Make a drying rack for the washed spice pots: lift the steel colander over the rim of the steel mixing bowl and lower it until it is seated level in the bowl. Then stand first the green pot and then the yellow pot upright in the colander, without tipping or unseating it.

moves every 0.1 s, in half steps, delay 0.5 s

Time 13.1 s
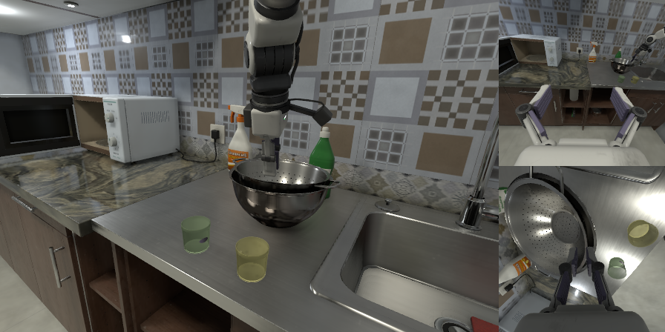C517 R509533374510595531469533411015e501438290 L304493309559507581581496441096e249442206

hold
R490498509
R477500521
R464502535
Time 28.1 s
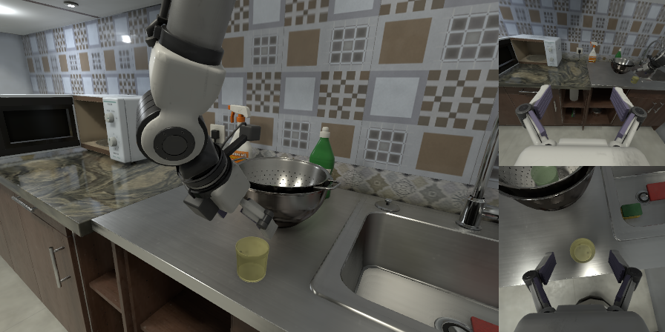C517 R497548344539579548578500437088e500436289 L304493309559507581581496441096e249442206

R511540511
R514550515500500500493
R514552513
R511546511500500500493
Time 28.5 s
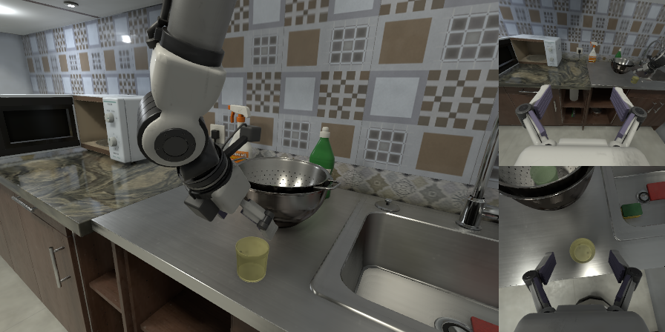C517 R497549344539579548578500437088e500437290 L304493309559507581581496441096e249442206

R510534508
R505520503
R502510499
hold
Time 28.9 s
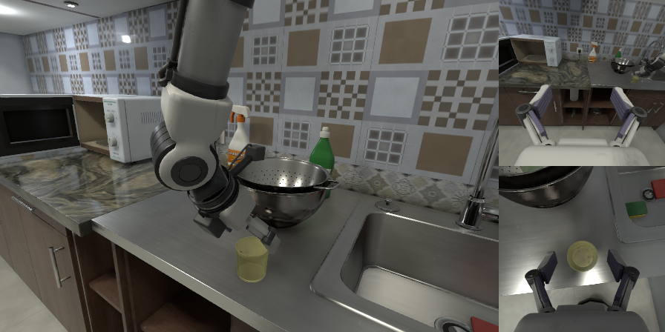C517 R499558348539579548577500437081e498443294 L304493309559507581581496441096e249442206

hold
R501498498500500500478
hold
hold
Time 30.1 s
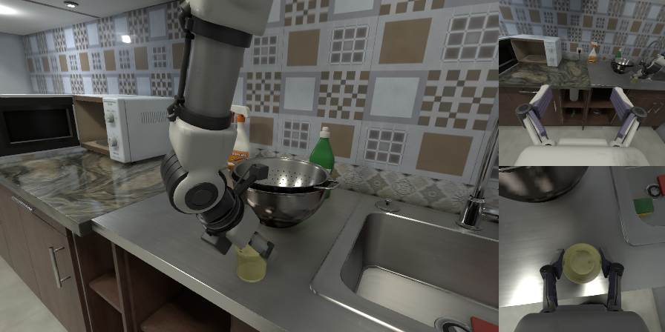C517 R501565349539579548577500437058e495449299 L304493309559507581581496441096e249442206

R502462501
R502438501
R502418501
R503404503500498500500
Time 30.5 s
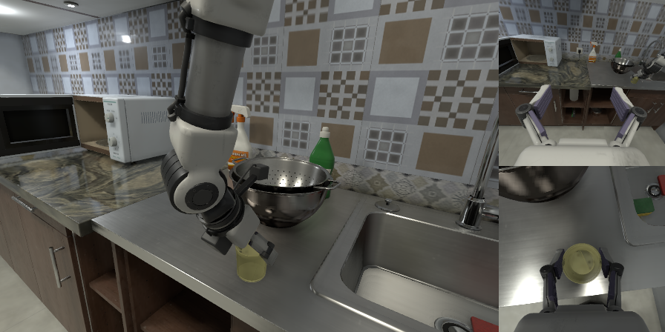C517 R501565349539579548577500437058e496449299 L304493309559507581581496441096e249442206

R504398507500496500500
R508396514500494500500
R513400525500494500500
R522416548500494500500
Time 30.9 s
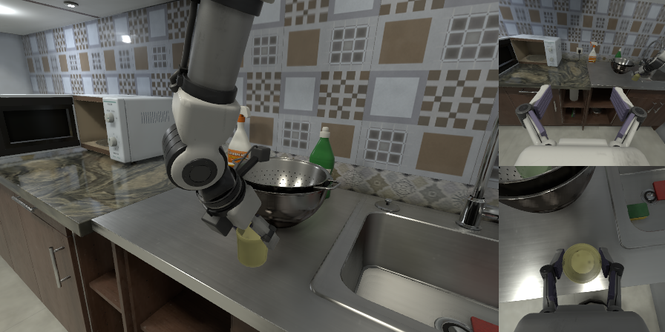C517 R501553350539579548578500437058e500441292 L304493309559507581581496441096e249442206

R527436569502492499500
R532460587501492498500
R536482594501492498500
R539494597502492499500
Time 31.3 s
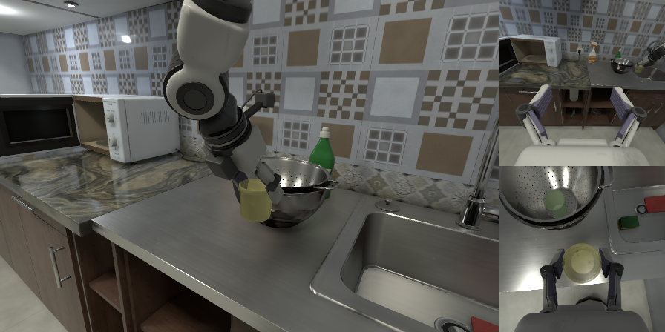C517 R502534353537579549580500440058e506432282 L304493309559507581581496441096e249442206

R539498595502492499500
R541498597502492499500
R541500595502494499500
R538502593501494498500
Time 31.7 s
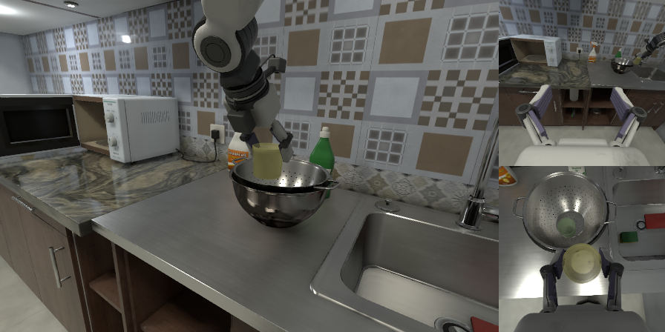C517 R509522371534579551583500444058e502430283 L304493309559507581581496441096e249442206

R535506588503494497500
R528514571
R520522550
R511518524502498499500
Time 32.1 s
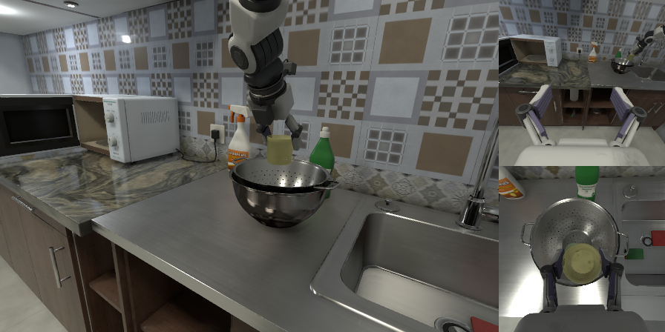C517 R517522390531580552585500448058e497437292 L304493309559507581581496441096e249442206

R503510503
R500502494
hold
hold
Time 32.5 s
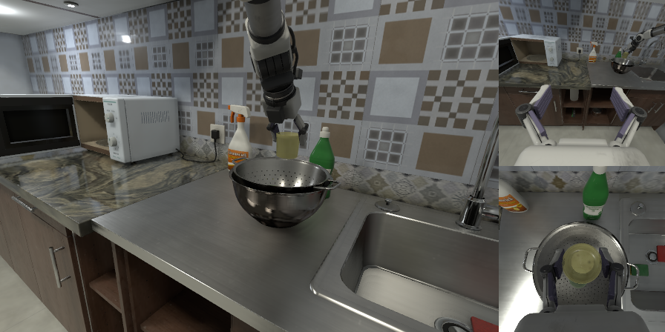C517 R523525409530579553587500451058e488460306 L304493309559507581581496441096e249442206

hold
hold
hold
R500500494
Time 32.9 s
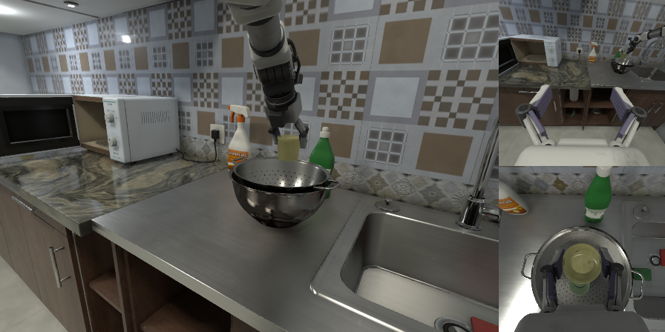C517 R524526410529579554588501452058e488463306 L304493309559507581581496441096e249442206

hold
hold
R498498494
hold
hold
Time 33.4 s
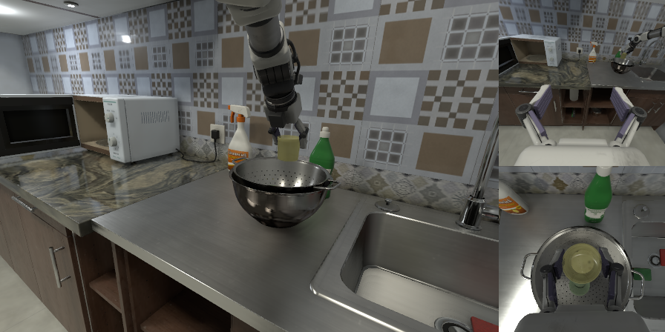C517 R524526410530579554587500451058e488463307 L304493309559507581581496441096e249442206

R498516494
R498538494
R499562496
R499578496
R499584496
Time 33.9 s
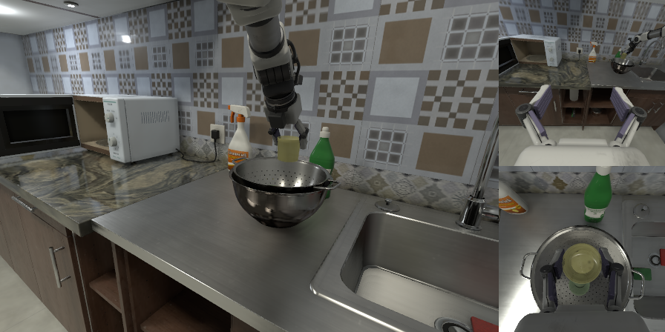C517 R524527410530579554587500451058e488463306 L304493309559507581581496441096e249442206

R501580496
R500566494
R498548494
R498528494
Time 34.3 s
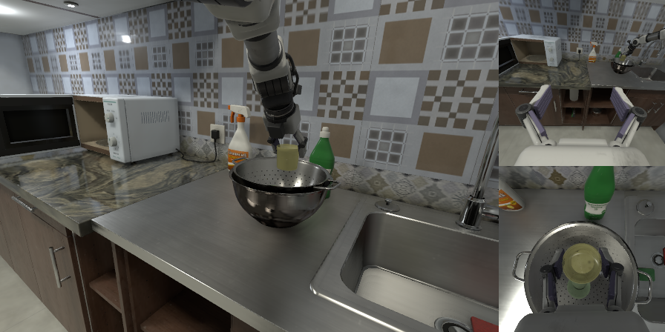C517 R524534409530579554587500451058e487468308 L304493309559507581581496441096e249442206

R498518494500500500512
R498508494
hold
hold
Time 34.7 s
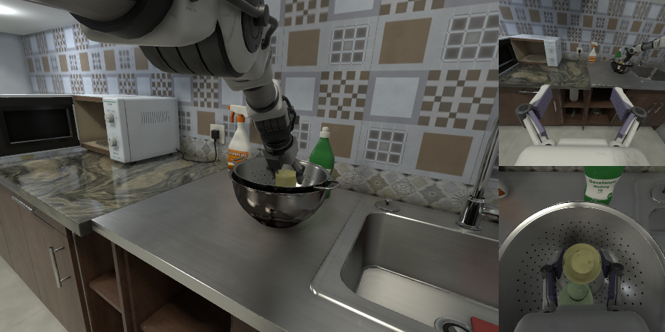C517 R524553410530579554587500451058e485484309 L304493309559507581581496441096e249442206

hold
hold
hold
hold
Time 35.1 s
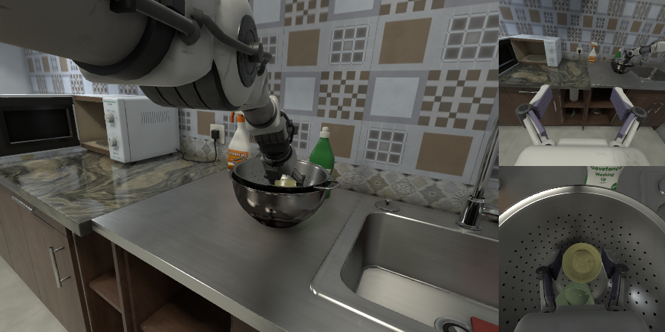C517 R524557410530579554587500451070e485488309 L304493309559507581581496441096e249442206

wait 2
R498478492
R498458492
R498432494
R500416494500500500503
R499402490
R497400480500500500510
R493410460
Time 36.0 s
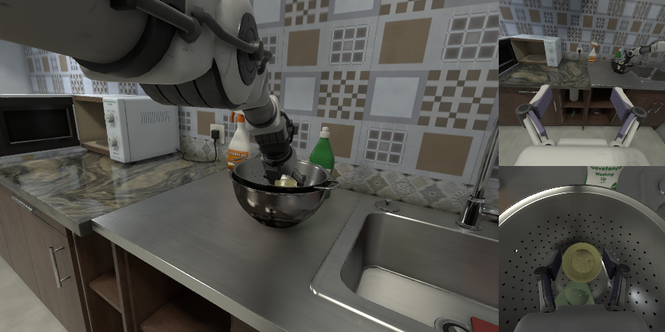C517 R524556410530579554587500451070e485485309 L304493309559507581581496441096e249442206

R491426438500502500508
R487450416
R484472403498500501507
R481486401
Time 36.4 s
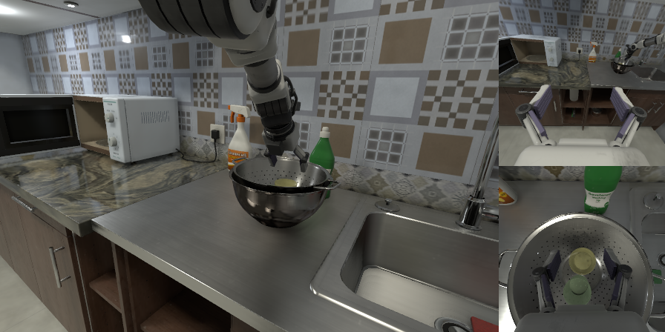C517 R524539409529579554587501452073e487469308 L304493309559507581581496441096e249442206

R483494407
R487496425
R491498444
R495500468
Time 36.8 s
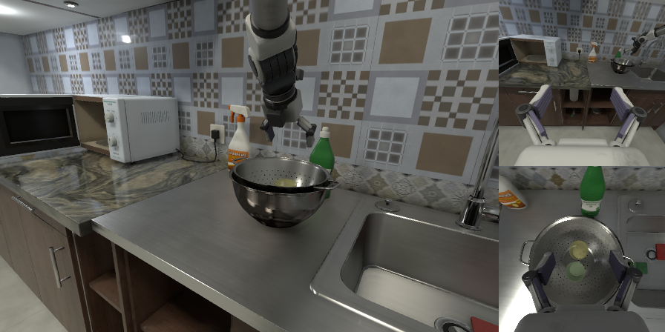C517 R522524398530578554587501451089e495445298 L304493309559507581581496441096e249442206

hold
hold
hold
hold
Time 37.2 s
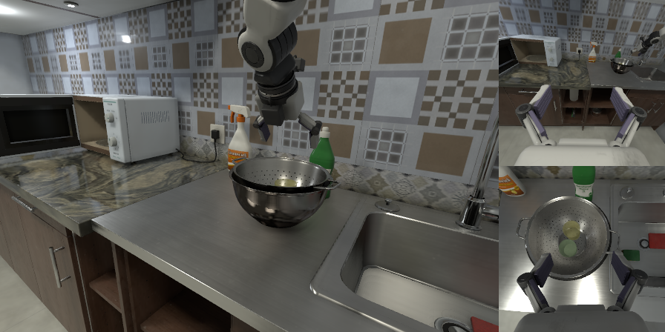C517 R518521380530578555588501452096e506434284 L304493309559507581581496441096e249442206

hold
hold
R501500498
hold
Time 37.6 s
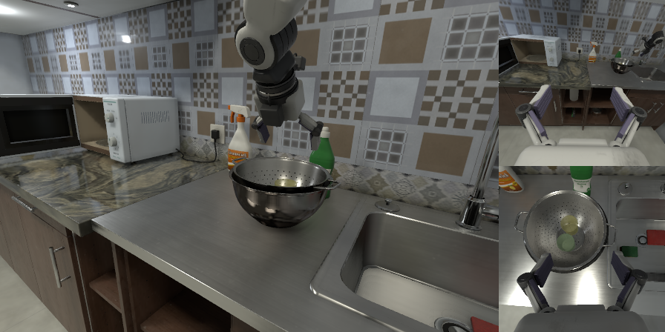C517 R518521376530579554587500451096e508433281 L304493309559507581581496441096e249442206

hold
hold
hold
hold
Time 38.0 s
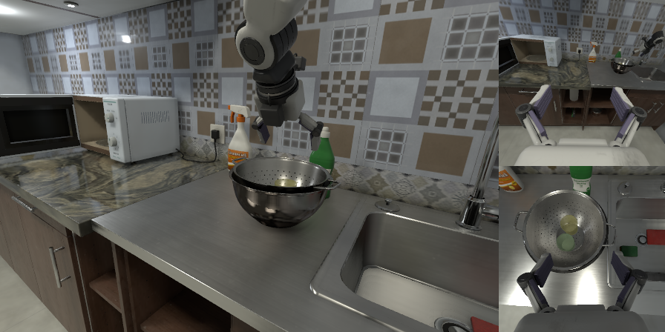C517 R518521376530579554587500451096e508433281 L304493309559507581581496441096e249442206

hold
hold
hold
hold
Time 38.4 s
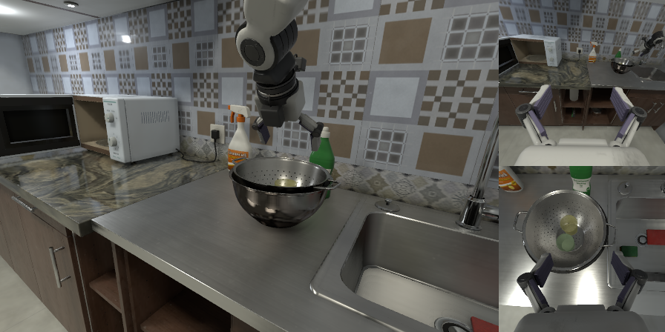C517 R518521376530579554587500451096e508434281 L304493309559507581581496441096e249442206

hold
hold
hold
hold
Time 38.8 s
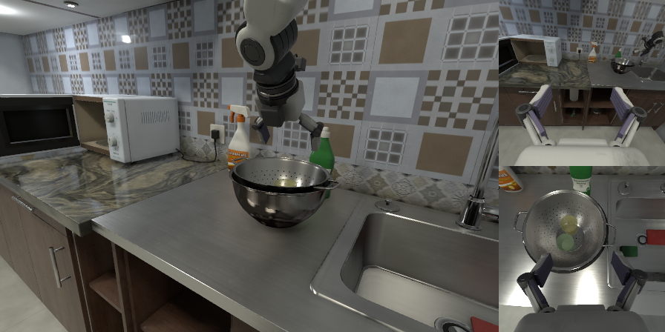C517 R518521376530579554587500451096e508433281 L304493309559507581581496441096e249442206

done
